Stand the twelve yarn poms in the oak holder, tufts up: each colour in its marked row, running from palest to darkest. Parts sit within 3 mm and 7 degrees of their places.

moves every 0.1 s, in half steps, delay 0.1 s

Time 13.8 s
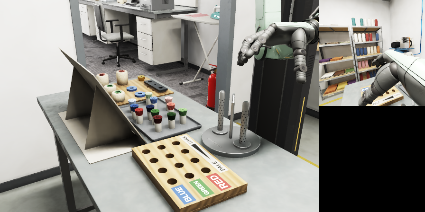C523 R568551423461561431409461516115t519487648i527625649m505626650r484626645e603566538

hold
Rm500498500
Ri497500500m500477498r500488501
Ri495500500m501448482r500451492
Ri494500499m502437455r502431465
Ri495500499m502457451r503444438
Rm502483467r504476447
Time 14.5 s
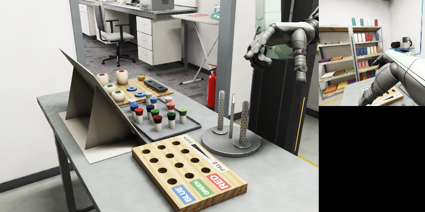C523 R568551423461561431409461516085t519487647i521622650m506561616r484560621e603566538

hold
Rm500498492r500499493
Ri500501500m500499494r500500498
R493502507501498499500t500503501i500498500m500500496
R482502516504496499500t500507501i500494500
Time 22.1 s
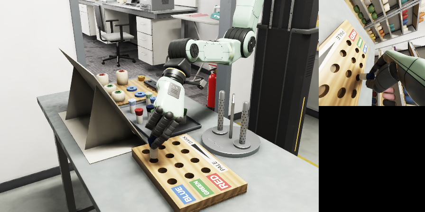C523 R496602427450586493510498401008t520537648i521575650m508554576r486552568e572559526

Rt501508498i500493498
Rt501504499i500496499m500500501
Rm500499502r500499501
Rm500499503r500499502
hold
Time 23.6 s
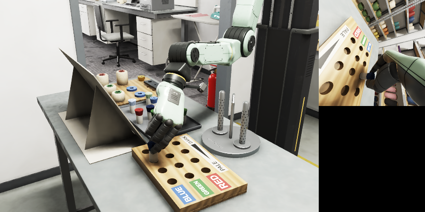C523 R495606428449586499510505401009t520537648i521576650m508553579r486551570e571558524

R500510500
R500512500
R500512500
R500510500
R500510500
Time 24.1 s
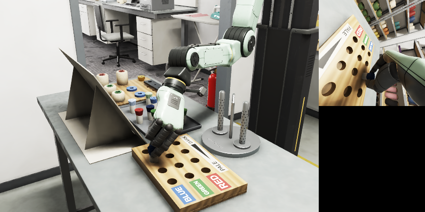C523 R495609427449586499510505401009t520537648i521576650m508553579r486551570e571558524

R500510500
hold
hold
hold
Rt500502500i500497500
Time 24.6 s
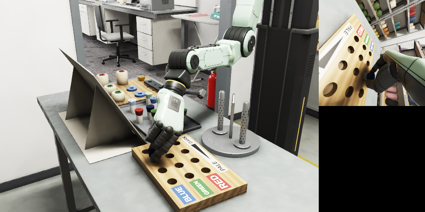C523 R495610427449586499510505401009t520537648i521576650m508553579r486551570e571558524

R500498500t500501500i500499500
Rt500499500i500501500
hold
Rt500499500i500501500
Rt501499500i500501500
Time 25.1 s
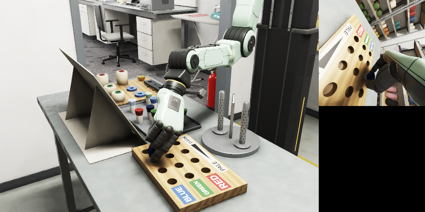C523 R495610427449586499510505401011t519535648i521578650m508553579r486551570e571558524

R500496500t500495500i499505500
R500488500t500491500i499508499m500500502r500499505
R501478501t500491500i499508499m500502505r500499506
R500468508m500499508r501499506
R499468530i500502500m499499508r501499505
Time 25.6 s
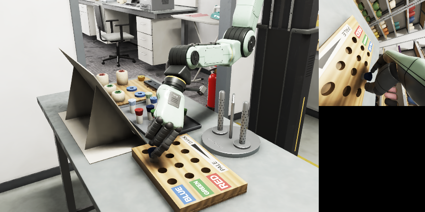C523 R495607427449586499511505401024t520527649i520586650m508554581r486550574e572558524

R500472552
R499478576500502500500m500500502
R497482595499504499500m500500501r500500501
R498488603499506499500
R499492605499508499500
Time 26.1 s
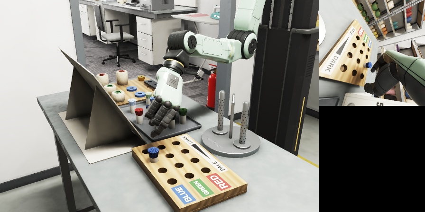C523 R495600447449586498509503400027t520525648i520588650m508552589r487549579e576562535

R499494605499508499500
R498496603499510499500
R496500605499510499500
R498500606499510499500
R498502606499510499500
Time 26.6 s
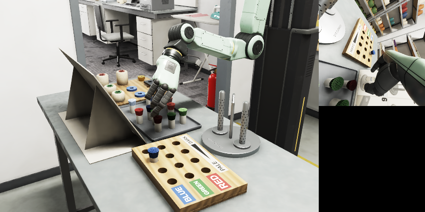C523 R495598476450587500501500400027t520525648i520588650m508552589r487549579e587567550

R499504605499510499500
R499506605500510500500
R498506603500508500500
R496508605499508499500
R498512603
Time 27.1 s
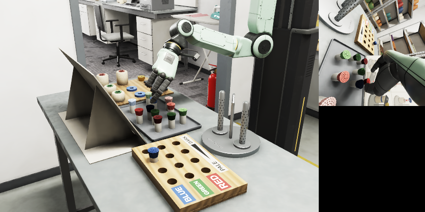C523 R494599504451587501493497400027t520525648i520588650m508552589r487549579e599568558

R497516595501504499500
R499520582
R498522557503502500500
R499522533
R500514514
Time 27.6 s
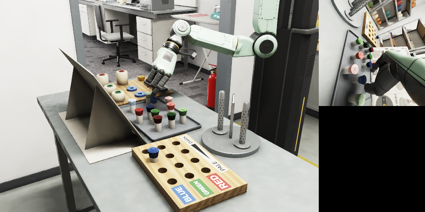C523 R494604525451587501491497400027t520525648i520588650m508552589r487549579e604568559

hold
R500500500
hold
hold
R499510501t500503500i500498500
R499520501t500505500i500496500
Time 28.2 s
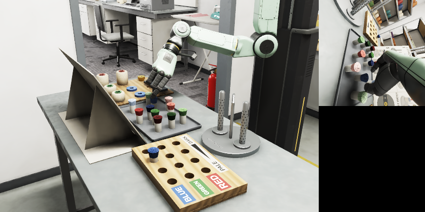C523 R494605526451587502491498400027t520525648i520588650m508552589r487549579e605568559

R500524500
R500524500t500504500i500496500
R500520500t500503500i500496500
R500512500t500503500i500496500
Rt499503500i500496500
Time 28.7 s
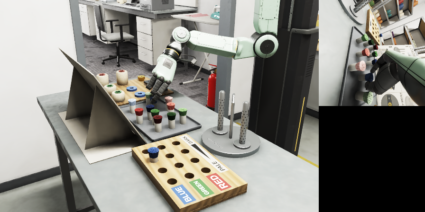C523 R494610527451587502491498400019t520530649i520584650m508552589r487549579e605568559

Rt499504500i500496500
R500500500t500504500i500496500
Rt500504500i500496500
R500498500t500502499i500497499
R500492500t501506498i501494498m500500498r500500498
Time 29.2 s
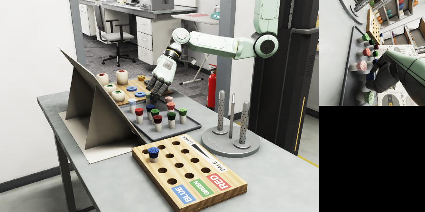C523 R494611527451587502491498400012t519534649i520579650m508552589r487549579e605568559

R500478500t501510497i501490497m500500496r500500496
R500462497
R501446479t501510498m500500496r500500497
R502438458m500500496r500500497
R504442435m500500496r500500497
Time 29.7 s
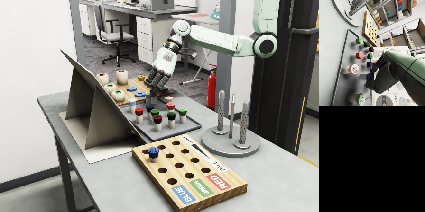C523 R494601523451587503491498400011t519535648i521578649m508553584r487549575e604568559

R504452415500496500500i501490498m500500496r500500497
R505462405500494500500m500500496r500501497
R507468401499492499500
R508474399497490500500m500501497r500501497
R505480399497490500500
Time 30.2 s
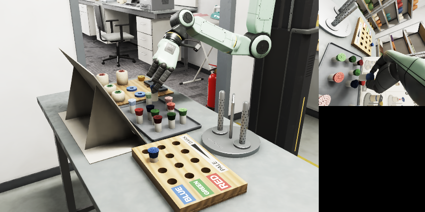C523 R495590499451587501495498400011t519535648i521577650m508553578r487550570e597568558

R507484398497492500500
R507486398497490500500r499502499
R505490397500490500500
R507492395500490500500
R507496395497490500500
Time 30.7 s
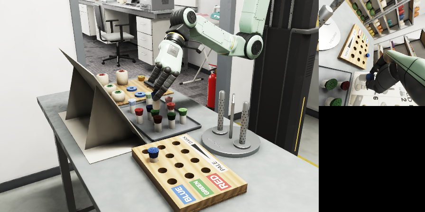C523 R497586470451587497503499400011t519535648i521577650m508554576r486552568e586567549

R505498397497490500500
R505502397497490500500
R505506397497490500500
R507512398497490500500
R507516398499492499500
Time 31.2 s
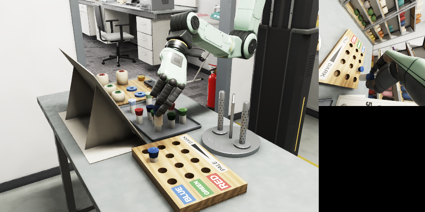C523 R499586441452587493512498401011t519535648i521577650m508554576r486552568e576562535

R507526401500494500500
R505536408499494501500
R504550426
R502558449
R501552476
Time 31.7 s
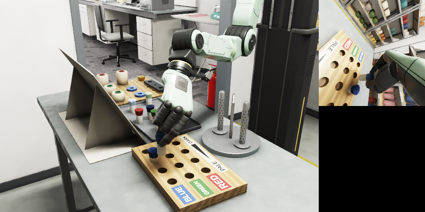C523 R501596417453588491516499401011t519535648i521577650m508554576r486552568e571556521

R500538494
R499522504
R499508504
hold
hold
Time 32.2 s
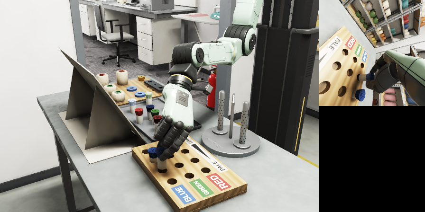C523 R501603415452587490516498401011t519535648i521577650m508554576r486552568e570555519

hold
R500502500
R499506499
R500510497
R501512499
R500512500
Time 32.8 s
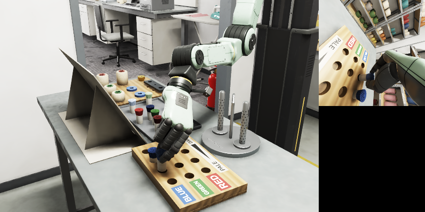C523 R501604415452587490516498401011t519535648i521577650m508554576r486552568e570555519

R500510500
R500510500
R501510501
R500510500
R500512500
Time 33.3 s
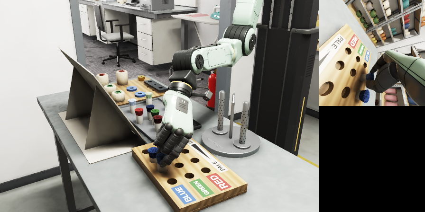C523 R501607415452587490516498401011t519535648i521577650m508554576r486552568e570555519

R500510500
R500510500
R500508500
hold
hold
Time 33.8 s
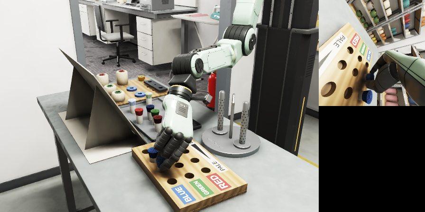C523 R501610415452587490516498401011t519535648i521577650m508554576r486552568e570555519

Rt501505499i501495499
R499500501t501500500i500499500
Rt500499500i500501500
hold
Rt500499500i500501500
Ri500501500
R500496500t500495500i499505500m500500501r500500501
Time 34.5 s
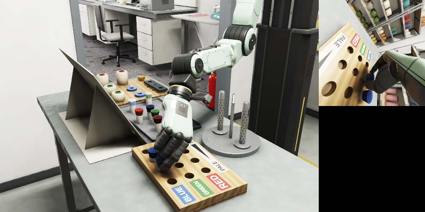C523 R501610415452587490516498401014t519533649i520579650m508554576r486552568e570555519

R500488500t500492500i499508500m500499506r500498505
R500478503t500493500m500500507r501497508
R499472507m500500507r501497508
R492472528m500500503r500499506
R485478553t500499500m500500503r500500504
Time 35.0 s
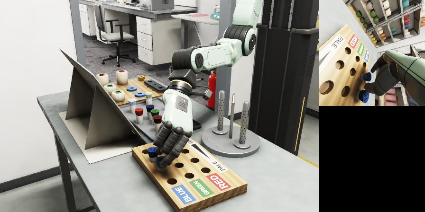C523 R501606416452587490516497401026t519526649i519587650m508553584r487549576e570556520

R479484577m500500503
R475488592500498500500
R474490599m500500502
R474492602500498500500m500500502
R474496602500498500500
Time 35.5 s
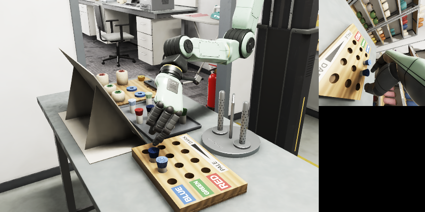C523 R496601434452587489517497402026t519525649i520588650m508553587r487549579e573561533

R472496601501496501500
R472496601m500500501
R472498601501498501500
R474500602501496501500
R472498601501496501500
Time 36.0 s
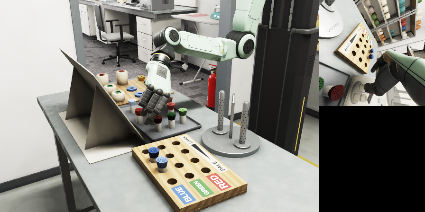C523 R488600464452587487521497402026t519525649i520588650m508553589r487549579e577564545

R472500601
R471502602501498501500
R472504604501496501500
R474506602
R472508604503498500500
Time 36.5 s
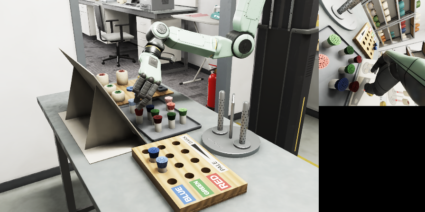C523 R482600490451586485524496403026t519525649i520588650m508553589r487549579e578565553

R472510601
R473512591
R477516578
R484518557
R491518533
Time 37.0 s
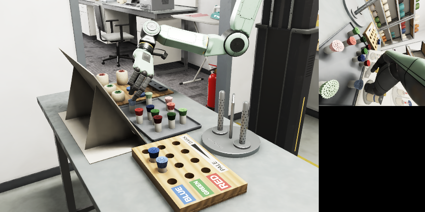C523 R474602518451586484526497403026t519525649i520588650m508553589r487549579e575565558

R496510513
R500504503
hold
R500500500
hold
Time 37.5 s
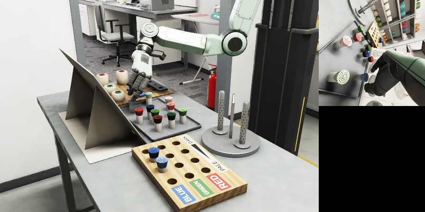C523 R473605522451586485525498403026t519525649i520588650m508553589r487549579e574565559

hold
hold
R500510500t500503500i500496500
R500520500t500505500i500494500
R501524499
R501524499t500504500i501494500
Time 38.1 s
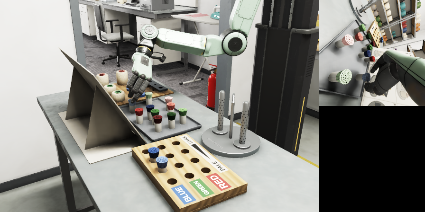C523 R473608522451586485525498403021t519528649i520583650m508553589r487549579e574565559

R500518500t500503500i501494500
R500512500t500504500i501494500
Rt500504500i500494500
Rt500501500i500499500
Rt501503499i501495498m500500499
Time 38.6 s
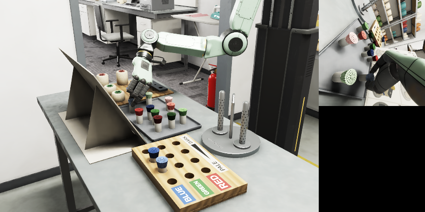C523 R473611522451586485525498403013t519532649i520577651m508553590r487549579e574565559

Rt501508498i502491497m500500496r500500497
R500496500t501511497i502489497
R500492500m500500496r500500496
R500478500m500500496r500500497
R500462497i501489497m500500496r500500497
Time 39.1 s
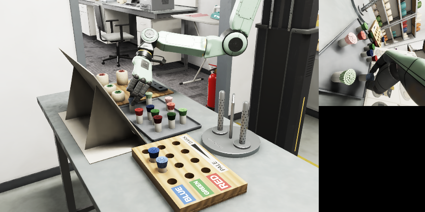C523 R473611522451586485525498403012t520533648i522575650m508553585r487549576e574565559

R505448480m500500496r500500497
R511442460m500500496r500501497
R520446436m500500496r500501497
R524452418
R527462406m500501497r500501497
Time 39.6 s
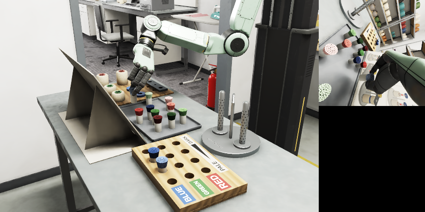C523 R476596511451586485525498403012t520533648i521575650m508553578r487550571e575565557

R527470403
R528476402497498500500
R528478402r499501499
R528482402
R528484402
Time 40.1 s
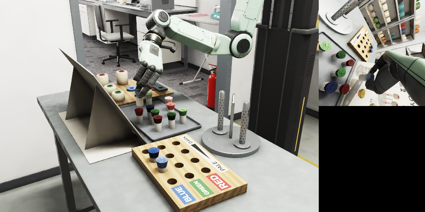C523 R484588485451586485526498403012t520533648i521575650m508554576r486551568e576565551

R529488400500498500500
R528490399
R528492399
R529496400497498500500
R528498399
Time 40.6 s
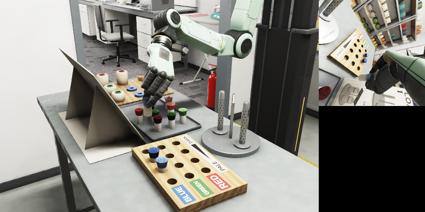C523 R492586457451586485526498403012t520533648i521575650m508554576r486551568e574563541

R528502399
R528504402
R528506402
R529512400499498501500
R528516402
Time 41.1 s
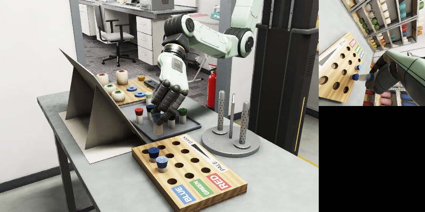C523 R500587429451586485527498404012t520533648i521575650m508554576r486551568e571559529

R527524403
R525534408
R520548428
R513556452
R507550476
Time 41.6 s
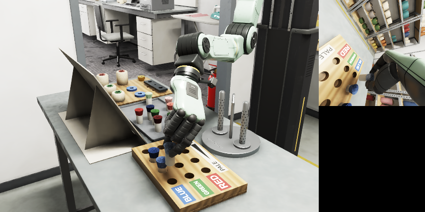C523 R507596405451586485527498404012t520533648i521575650m508554576r486551568e570553514

R501536496
R499520504
hold
R499502501
hold
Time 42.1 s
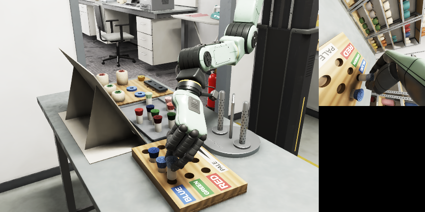C523 R507603403451586484527497404012t520533648i521575650m508554576r486551568e570552513

hold
hold
R500502500
R501506499
R500510497
R500510497
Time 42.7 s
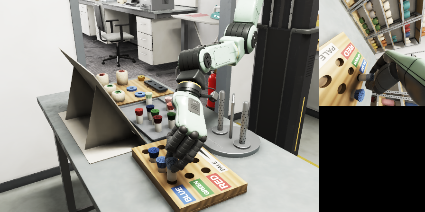C523 R507604403451586484527497404012t520533648i521575650m508554576r486551568e570552513

R500510500
R501510501
R501512501
R500510500
R500510500
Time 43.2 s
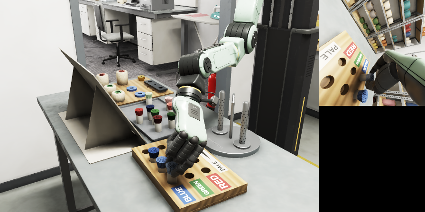C523 R508607403451586484527497404012t520533648i521575650m508554576r486551568e570552512

R500510500
R500512500
R500510500
R500508500
hold
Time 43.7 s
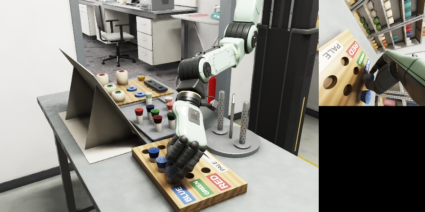C523 R507610403451586484527497404012t520533648i521575650m508554576r486551568e570552512

hold
Rt500508499i501491498
R500498500t500503499i500497499
Rt500500499i500501500
Rt500499500
hold
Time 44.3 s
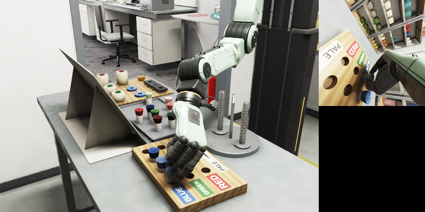C523 R507610403451586484527497404014t520532648i521577650m508554576r486551568e569552512

Rt500499500i500501500
R500494500t501498500i500502500
R500488500t500494500i499508500m500500502r500499503
R500480503t500492501i499509500m500498508r501498507
R499472510t500495501i499507500m500498509r501497508
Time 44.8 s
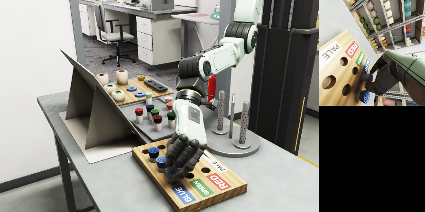C523 R507608403451586484527497404022t520527648i520582650m508554577r486551569e570552512

R495474534m500499509r500499507
R491480561t500501500m499501506r500499505
R486486584m499500503r500500503
R486488598t500499500m500500502
R485492605501502499500r500500501
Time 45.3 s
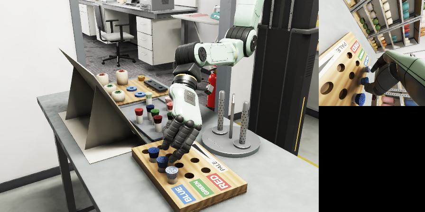C523 R505602418451586483528497404026t520525649i520588650m508552588r487548579e572557522

R484494606
R484494606501502499500
R484496606
R484496606501504499500
R484498606
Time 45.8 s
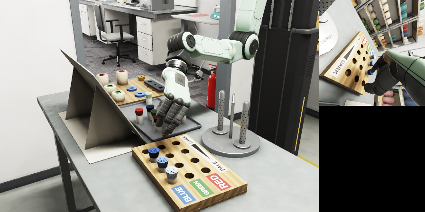C523 R501600447452586484526496404026t520525649i520588650m508552589r487548580e579564539

R485498605501504499500
R485498605
R485500605504504499500
R484500606
R484502606501504499500
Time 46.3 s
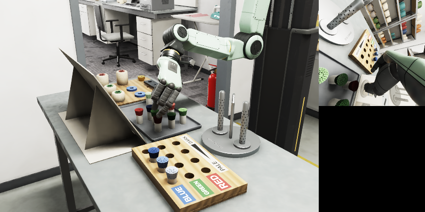C523 R497599476452587486524497403026t520525649i520588650m508552589r487548580e587567551

R484502606
R485502608
R486502606503504497500
R485504605
R482506605
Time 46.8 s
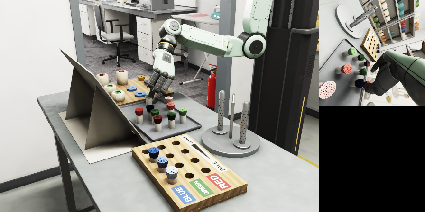C523 R493600505453587486521496402026t520525649i520588650m508552589r487548580e592568557

R482508608503502500500
R484508606
R485512596
R487516585
R491518561
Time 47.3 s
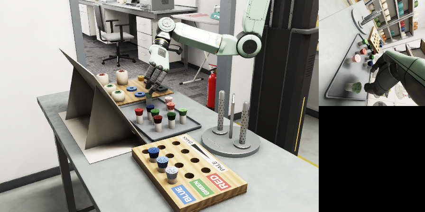C523 R489602533453587487521496402026t520525649i520588650m508552589r487548580e590567559

R494516535
R496510516
hold
hold
hold
hold
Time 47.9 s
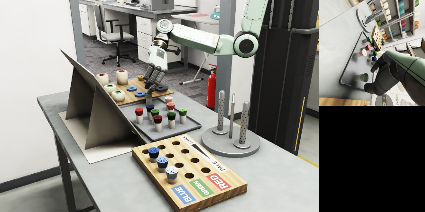C523 R488605540453587488521497402026t520525649i520588650m508552589r487548580e588567561

R501510501t500504500i500496500
R501520501500502500500t499506500i500494500
R500526500t500506500
R500526500t500505500i501494500
R500518500t500505500i501494500
